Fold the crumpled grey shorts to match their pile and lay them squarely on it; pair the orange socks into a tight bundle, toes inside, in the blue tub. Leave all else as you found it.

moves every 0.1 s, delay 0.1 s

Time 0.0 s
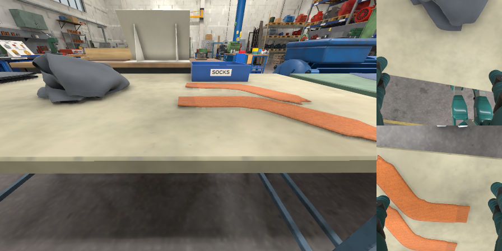C528 R530481295500600500401500485126t500425646i512574647m488574647e602441304 L422478320500600501599499517126t500575645i512426647m488426647e384432256 E491529

hold
R500497500 L500497500
R500491500e498499502 L500490500e498502502
R500483499501500500500e496494502 L500481499501500500500e498498503
R500475499e497485499 L500474499e500490501
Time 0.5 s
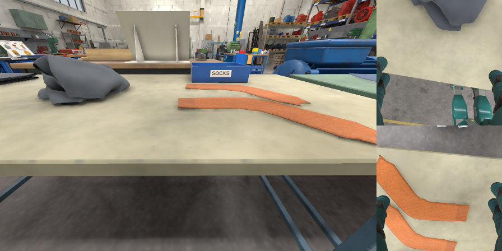C528 R530480295500600500401500485126t500425646i512574647m488574647e601443304 L422477320501600501599499516126t500575645i512426647m488426647e384435257 E491529

R500473499501500500500e497483497 L500472499501500500500e502488502
R500473499e498481496 L500472499e503486501
R500478500e499481495 L500477500501500500500e503484500
R500481500500500500500e500483494 L500481500e503485499
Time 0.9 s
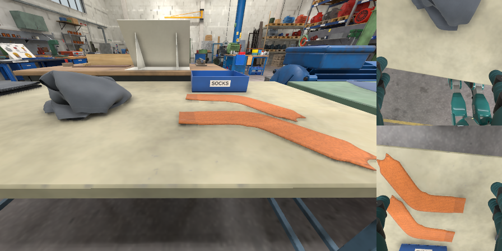C528 R530478293500600501401500485126t500425646i512574647m488574647e600446301 L422475318501600502599499517126t500575645i512426647m488426647e384440256 E491529

R500479500501500500500e501480492 L501479500e504482498
R500480499e501480491 L500480499e505481497
R500483499e501482490 L500482499e506483496
R500481500e501481487 L500480500e507482495
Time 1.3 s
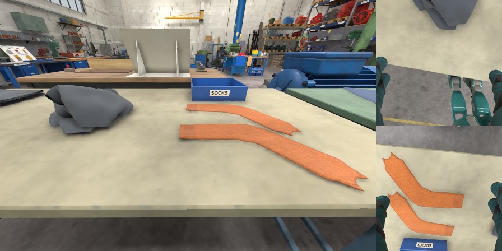C528 R531481292500600502401501485126t500425646i512574647m488574647e601449297 L422477317500600503599499516126t500575645i512426647m488426647e386443253 E491529

R500482500e501482485 L500483501e510482495
R500487501499500500500e501486484 L500491501499500500500e512485495
R500496502498500500500e500495489 L500501502498500500500e510494499
R500504503498500500500e499504496 L499507503498500500500e506503503
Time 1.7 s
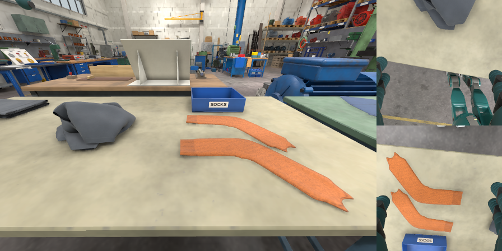C528 R531487291500600501401501485126t500425646i512574647m488574647e601454290 L422484316501600502599499516126t500575645i512426647m488426647e390449251 E491529

hold
L500498501
hold
hold
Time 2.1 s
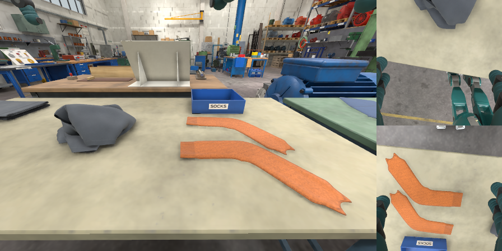C528 R531490291500600500401500485126t500425646i512574647m488574647e601457289 L422487317501600500599499516126t500575645i512426647m488426647e392451251 E491529

R500499499500500500500 E507500
E529501
E561502
R500499500 E593503
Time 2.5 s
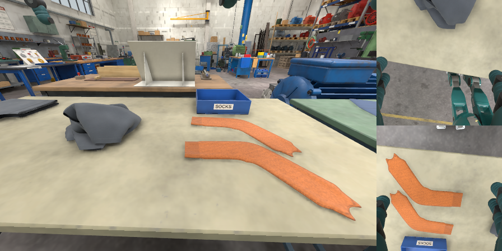C528 R535490290500600499400500491126t500425646i512574647m488574647e604456283 L428487321501600500599499510126t500575645i512426647m488426647e394451258 E495529

E612504
R500499500 E614504
E595504
E561502
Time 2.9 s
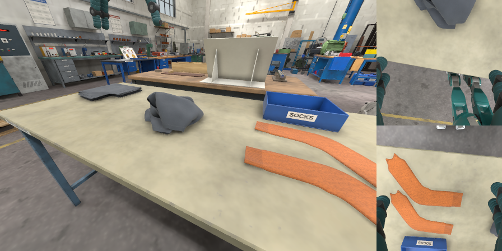C529 R559489271500600499406500535126t500425646i512574647m488574647e619456234 L477486346501600500594499466126t500575645i512426647m488426647e419450304 E521530

hold
hold
hold
hold
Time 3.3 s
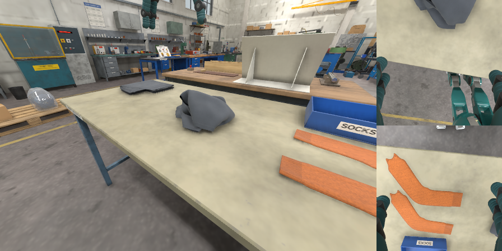C529 R565489262500600499413500549126t500425646i512574647m488574647e619456217 L496486349501600500588499452126t500575645i512426647m488426647e431450317 E530530

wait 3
B500501500
B500504499
B501508498
B501512498
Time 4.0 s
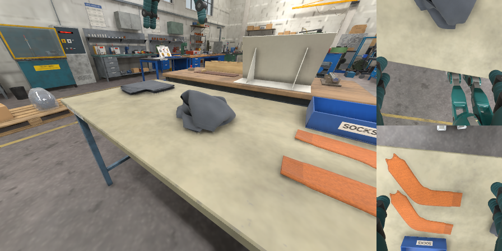C529 R565489262500600500413500549126t500425646i512574647m488574647e619456217 L496486349501600500587499452126t500575645i512426647m488426647e431450317 E530530

B502515497
B502518496
B502521496
B502524495
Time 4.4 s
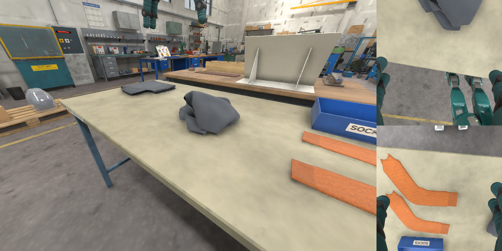C529 R565489262500600499413500549126t500425646i512574647m488574647e619456216 L496486349501600500587499452126t500575645i512426647m488426647e432450316 E530530

B503526494
B503528494
B503531494
B503533493
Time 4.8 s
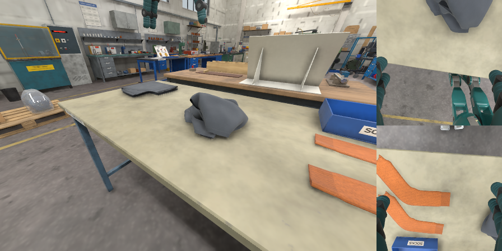C529 R565489262500600499413500549126t500425646i512574647m488574647e620456216 L496486349501600500587499452126t500575645i512426647m488426647e433450316 E530530

B504535493
B504536492
B504537492
B504539492
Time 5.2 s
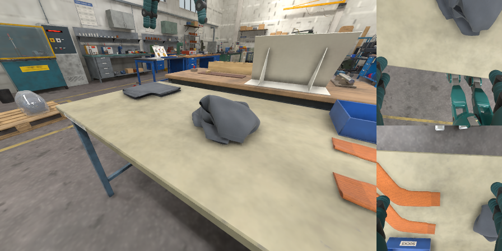C529 R565489262500600499413500549126t500425646i512574647m488574647e620456216 L496486349501600500587499452126t500575645i512426647m488426647e433450315 E530530

B504539492
B504539492
B504539492
B504539492
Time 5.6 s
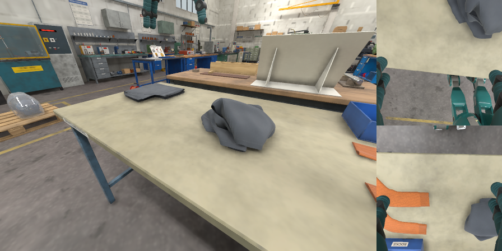C529 R565489262500600499413500549126t500425646i512574647m488574647e620456215 L496486349501600500587499451126t500575645i512426647m488426647e433450315 E530530

B504539492
B504538492
B504537492
B504535492
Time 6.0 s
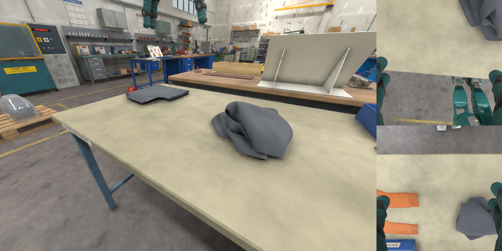C529 R565489262500600499413500549126t500425646i512574647m488574647e620456216 L496486349501600500587499451126t500575645i512426647m488426647e433450315 E530530

B503534493
B503532494
B503530494
B503527494
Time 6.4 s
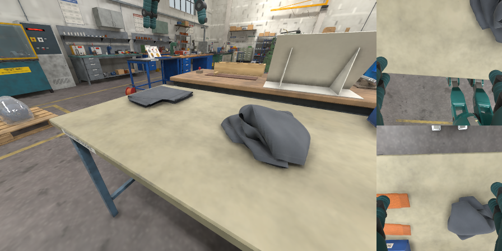C529 R565489262500600499413500549126t500425646i512574647m488574647e620456216 L496486349501600500587499451126t500575645i512426647m488426647e433450316 E530530

B503525495
B502522495
B502519496
B501516497
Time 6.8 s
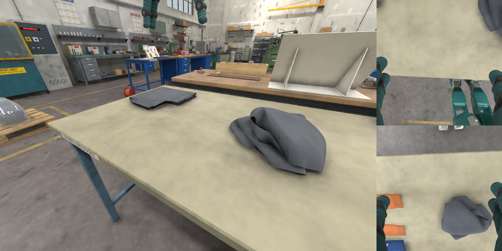C530 R565489262500600499413500549126t500425646i512574647m488574647e619456216 L496486349501600500587499451126t500575645i512426647m488426647e432450316 E530530

B501513498
B501509498
B501505498
hold
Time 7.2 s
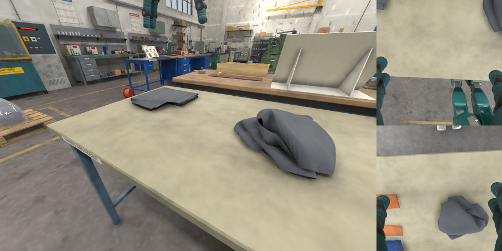C529 R565489262500600499413500549126t500425646i512574647m488574647e619456216 L496486349501600500587499451126t500575645i512426647m488426647e432450316 E530530

hold
hold
hold
hold
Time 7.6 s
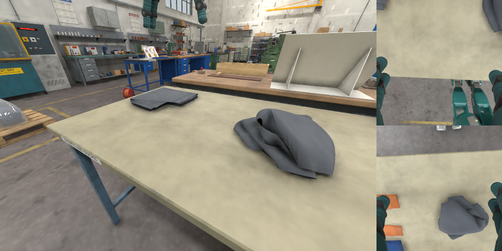C529 R565489262500600500413500549126t500425646i512574647m488574647e618456217 L496486349501600500587499452126t500575645i512426647m488426647e431450317 E530530

hold
hold
R504507507500507500500t500503500i500497500m500497500e500497498
R507515514500514500500t500512500i500489500m500489500e501494497
R509518518500518500500i500488500m500488500e500493497
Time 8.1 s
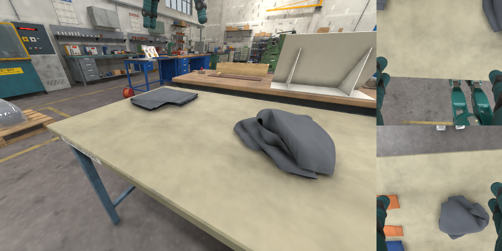C529 R566490263500600499415501553126t500426646i512573647m488573647e619455216 L496486349501600500587499451126t500575645i512426647m488426647e431450317 E530530

R509517518500518500500t500510499i500489499m500489499e500494499
R509515517501517500500t500507499i500490499m500490499e499498500
R508518517501517500500t500506500i500489500m500489500
R509517517501518500500t500506500i500488500m500488500
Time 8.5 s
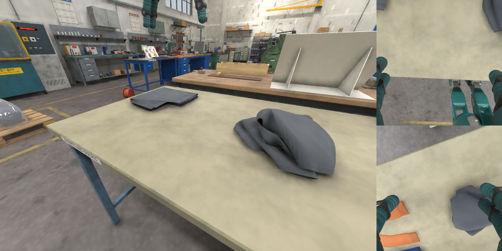C529 R570498270500600499431501573102t500439645i512558647m488558647e618453216 L496486349501600500587499452126t500575645i512426647m488426647e432450317 E530530

R509518517500518500500t500506500i500494500m500494500
R509518517500517501500t500507500i500495500m500495500
R509517517500517500500t500508500i500497500m500497500
R508517517501517500500t500500501i500496500m500496500
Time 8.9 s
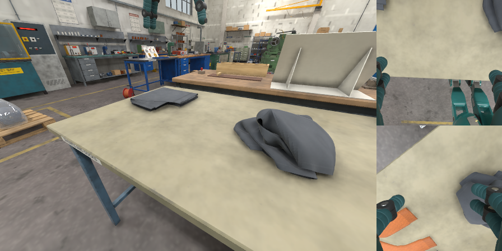C529 R573505278500600499453501588085t500446645i512549646m488549646e618457218 L496486349501600500587499451126t500575645i512426647m488426647e432450317 E530530

R508517517501517500500t500511500i500487499m500487499
R509518517500517500500t500503500i500499500m500499500
R509517517500517500500t500502499i500501500m500501500
R509517517501517500500t500499500i500505501m500505501
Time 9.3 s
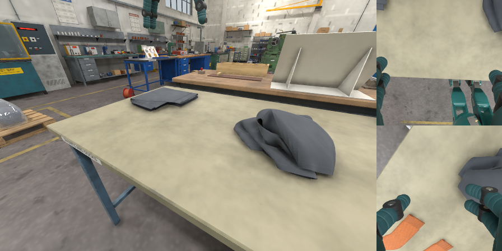C529 R577513285500600499477501597068t500455646i512540646m488540646e616461222 L496486349501600500587499451126t500575645i512426647m488426647e431450317 E530530

R509517517501517500500i500503500m500503500
R509518517500518500500
R508518517500517500500
R509518517500517500500
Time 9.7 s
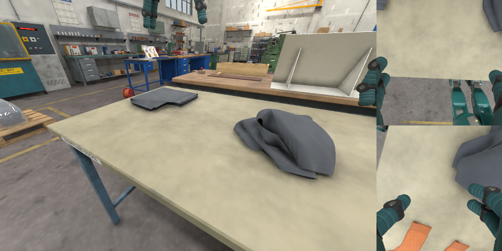C529 R581521292500600500503500600075t500453646i512545647m488545647e614465225 L496486349501600500587499451126t500575645i512426647m488426647e431450317 E530530

R509517517500518500500
R509517517501518500500
R509517517501517499500
R508518517500517500500
